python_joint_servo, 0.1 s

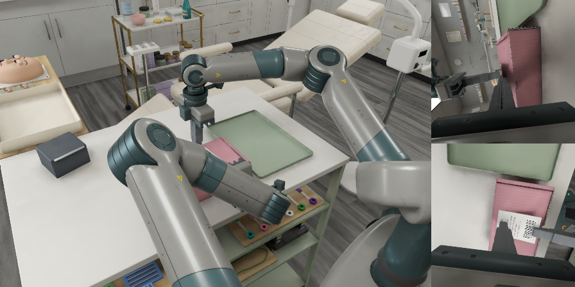R joints 119 25 -111 82 -63 87 -26, 665 -145 958, 0 0 -100, -98 21 0, 0. L joints 119 -7 -116 128 34 -98 45, 575 -125 956, 95 -20 -24, -24 5 -97, 0. Torso joints 525. Base. Camera 45 390 1597, 57 -56 -60, -70 -71 1
right.servo_j([2.075, 0.429, -1.932, 1.424, -1.103, 1.512, -0.462])
right.gripper.move(0.000)
left.servo_j([2.081, -0.116, -2.033, 2.230, 0.586, -1.702, 0.781])
left.gripper.move(0.000)
torso.move(0.525)
base.move(0.000, 0.000, 0.000)

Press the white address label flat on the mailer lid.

right.servo_j([2.063, 0.433, -1.944, 1.441, -1.111, 1.488, -0.456])
left.servo_j([2.074, -0.119, -2.038, 2.231, 0.581, -1.705, 0.786])
